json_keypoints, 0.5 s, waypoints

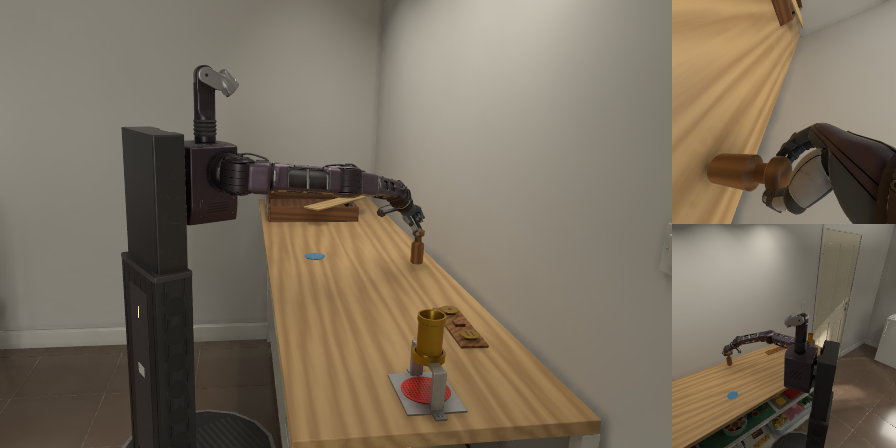R 737 -220 128, 34 -40 -85, 76 65 0, 35, tips 13 13 104, 20 61 105, 5 61 105, -8 34 50, -18 34 45. Base. Camera -668 -1499 627, 61 75 -25, 78 -62 4
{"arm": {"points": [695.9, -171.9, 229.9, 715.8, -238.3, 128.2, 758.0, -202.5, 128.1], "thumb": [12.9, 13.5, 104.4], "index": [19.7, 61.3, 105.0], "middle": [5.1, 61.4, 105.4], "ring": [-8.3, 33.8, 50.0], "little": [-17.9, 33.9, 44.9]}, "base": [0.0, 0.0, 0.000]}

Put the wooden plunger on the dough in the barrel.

{"arm": {"points": [627.5, -246.4, 270.2, 643.3, -310.7, 168.1, 677.8, -289.7, 168.2], "thumb": [13.6, 31.8, 100.5], "index": [18.8, 53.3, 103.3], "middle": [5.0, 51.4, 102.2], "ring": [-8.1, 34.8, 47.7], "little": [-18.1, 35.5, 42.6]}, "base": [0.4, 0.3, 0.000]}
